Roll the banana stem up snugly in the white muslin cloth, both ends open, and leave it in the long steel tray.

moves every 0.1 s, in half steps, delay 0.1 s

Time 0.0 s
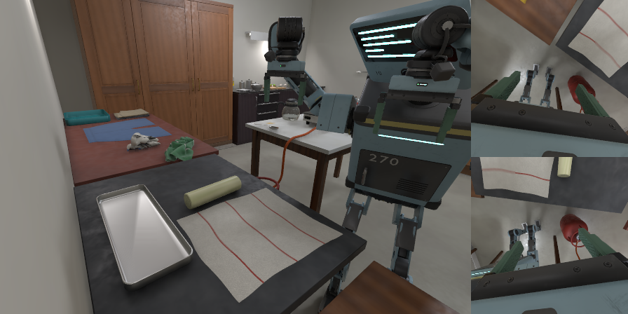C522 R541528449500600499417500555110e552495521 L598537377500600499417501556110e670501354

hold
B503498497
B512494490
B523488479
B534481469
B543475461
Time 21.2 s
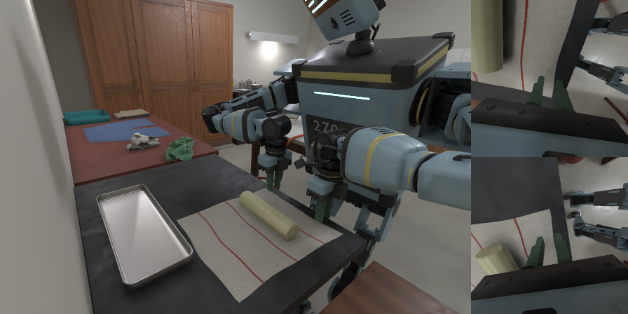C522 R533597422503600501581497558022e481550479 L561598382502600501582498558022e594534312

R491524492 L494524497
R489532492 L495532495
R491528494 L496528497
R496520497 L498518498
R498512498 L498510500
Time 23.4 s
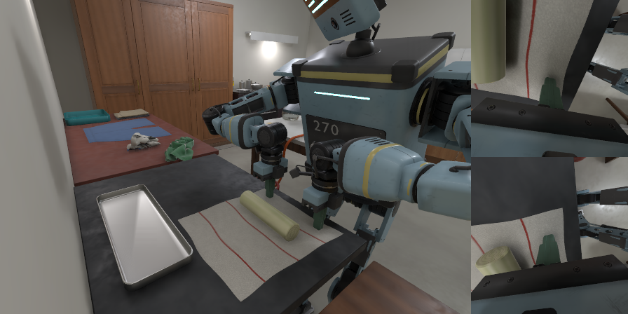C522 R530603420502600501581497558000e481551480 L559604380502600502582498558000e594537312

hold
R498504500 L498506498
hold
hold
R500504500500500500510 L500504498500500500510
R502504502500500500509 L502504500500500500509
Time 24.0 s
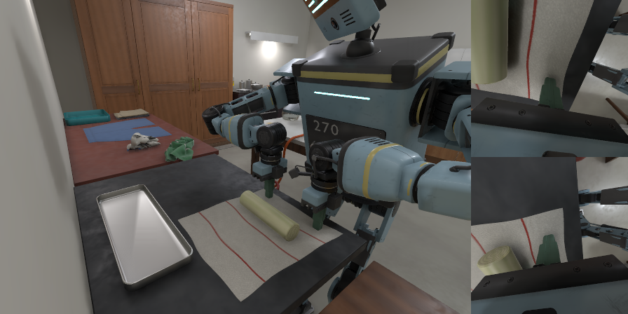C522 R529603419502600501582497558000e481551480 L558604380502600502582498558000e594537312

R504504503500500500515 L506504503500500500515
R505504505 L509504506
R509504508502500500514 L509504506500500498522
R509504508 L509504506
R507504505 L508504503500500500500
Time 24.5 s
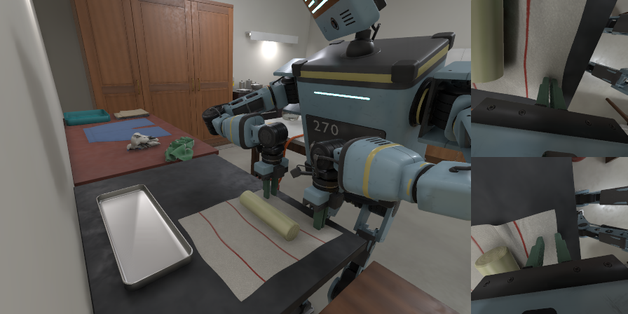C522 R530603420502600501582498558022e482552480 L559604381502600501582498558012e594538312

R506506503 L504506503
R504506503500500498493 L502506500500500498494
R502504502503500496500 L502506500503500496500
R498504500503498494493 L500504498503500494494
R496506497 L498504498503500496495
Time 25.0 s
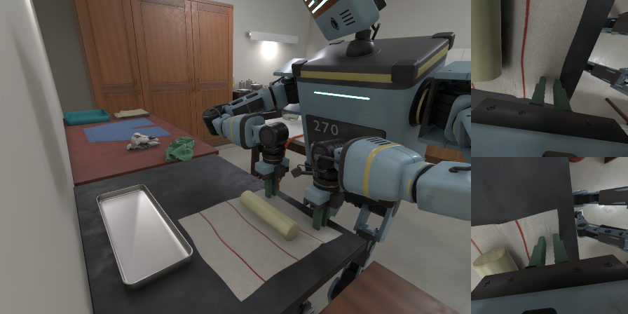C522 R531603421502600502582497558010e482552480 L560604381502600502582497558010e595538312

R494506497 L496506497
R494504497 L495506495500500498497
R493504495502502498491 L493506495500500498489
R493504495 L493504495
R496504497 L496504497
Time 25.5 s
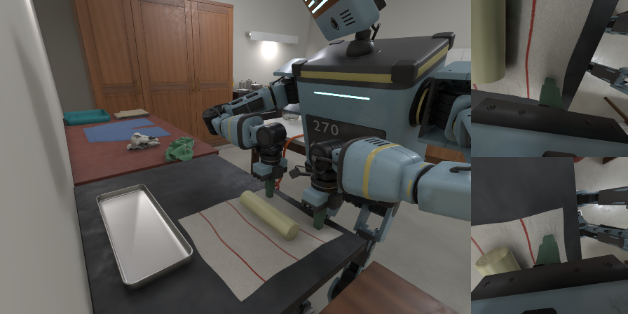C522 R530603419504600503582495558000e482551480 L559604380503600503582496558000e595538312

R496504499
L498506500
R498506500
hold
R498506500500500500500
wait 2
R500504500500500500510 L502504500500500500510
R504504503500500500509 L504504503500500500509
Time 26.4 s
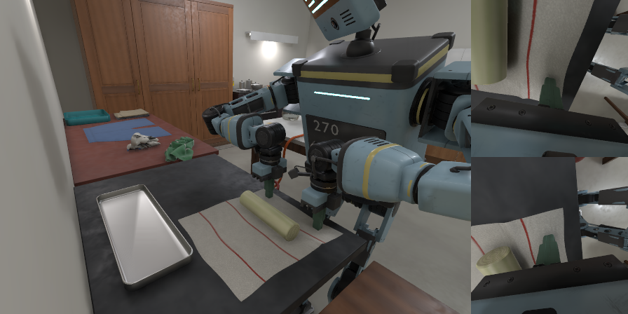C522 R529603419504600503581495558000e481551480 L558604380503600503582496558000e595538312

R505506505500500500510 L506506503500500500509
R507504505 L507506505
R507504505500500500508 L509506506500500498509
R507504505 L509504506
R505506505 L508506503
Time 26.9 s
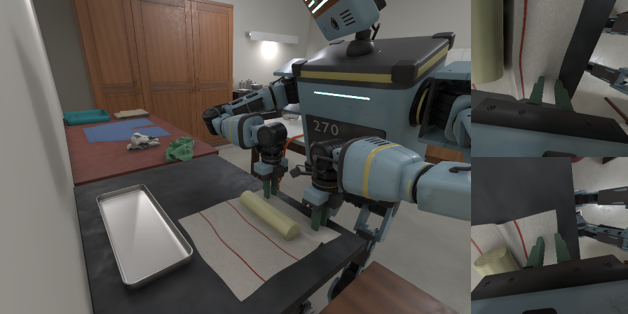C522 R531603420503600502581496558022e482552480 L559603381503600502582496558022e594538312

R503506505502500498500
R502506502503500496494 L504504501502500498494
R500506500503500494500 L500504498503500496500
R498506500503500496491 L498504498503500494494
R496506499 L496506497
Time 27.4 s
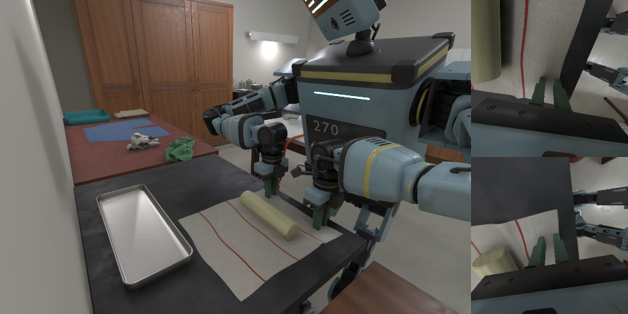C522 R531603420505600503581494558011e482552480 L560603381504600503582495558011e595538312

R494506497502500498497 L496506497500500498497
R492506497 L495506495
R494506497500500498495 L495504495500500498495
R492506497 L495506495
L496504497
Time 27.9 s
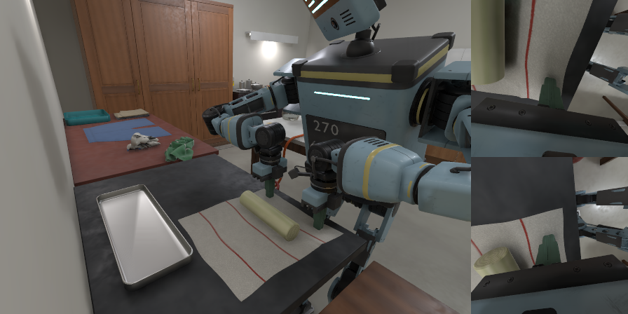C522 R530603420506600503581493558000e482552480 L559604380505600504582494558000e595538312

hold
L498506500
hold
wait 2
R500506500502500500510 L502506500502500500510
R502506502502500500509 L504506503502500500509
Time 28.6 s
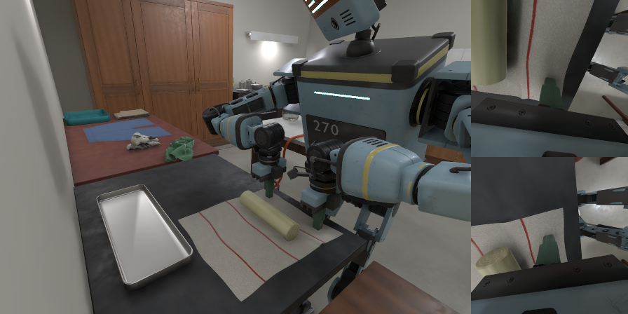C522 R530603419506600503581493558000e482551481 L558604380505600504582494558000e595538312

R505506505500500500515 L506506503500500500513
R505506505 L508508503
R505506505500500500508 L509506506500500498514
R507506507 L509506506
R505508505500500502500 L508508503498500502500
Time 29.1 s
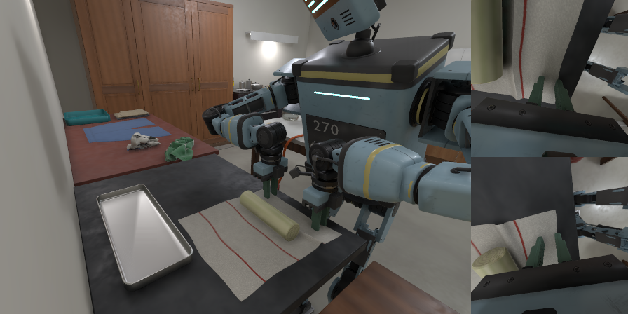C522 R531603420505600503581494558022e482552480 L560603381505600504581494558022e595538312

R505508505497500506500 L506508503495502507500
R504506503497500508500 L506508503494500509500
R504506503497500504500
hold
hold
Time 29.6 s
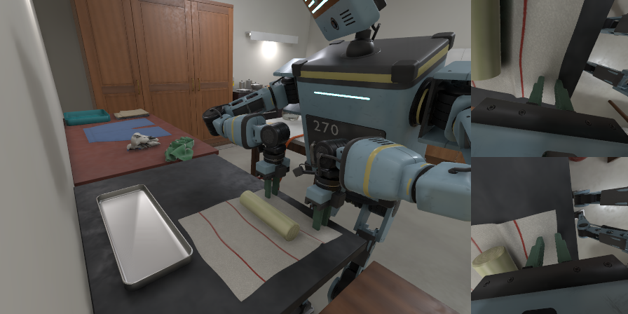C522 R531603421500600500581500558022e482552480 L560604381499600500582501558022e595538312

hold
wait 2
R500506502500500500500 L502506500500500498500
hold
R502508502500502500500
hold
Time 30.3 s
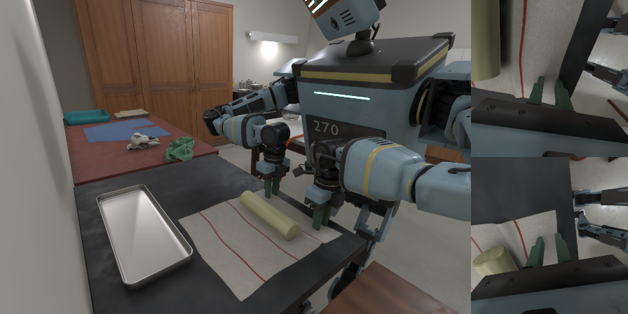C522 R531603421500600499581500558022e482552480 L560604381500600500582500558022e594538312

R500506502
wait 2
R500506500500500500493 L500506500500500498493
R498506500 L498506498
R494506497502500500490 L497506495500500498490
R492506497 L495506495
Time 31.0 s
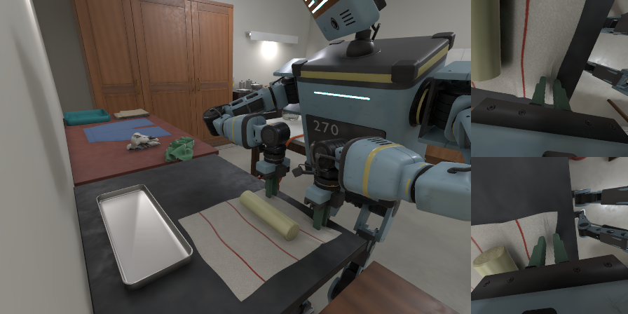C522 R531603421500600499581501558015e482552480 L560604381500600500582500558015e594538312

R492506497500500500497 L495506495500500498497
R492506497 L495506495
R493506495500500500495 L495506495500500500495
R493506495 L493506495
R494504497
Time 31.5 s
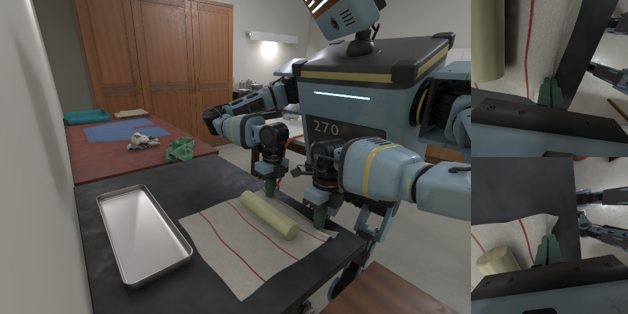C522 R530603420500600500581500558002e482552480 L559604380500600500582499558001e595538312

hold
R496506499 L498506498
R498506500
hold
hold
R496486497 L495486495
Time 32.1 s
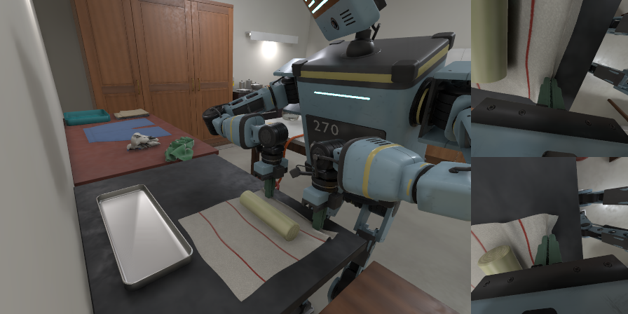C522 R529603419500600500581500558002e482552480 L558604380500600500582499558001e595538312

R491462494 L489464492
R480440486 L480444486
R469434480 L471436478
R457438470 L459440470
R444450461 L450450464
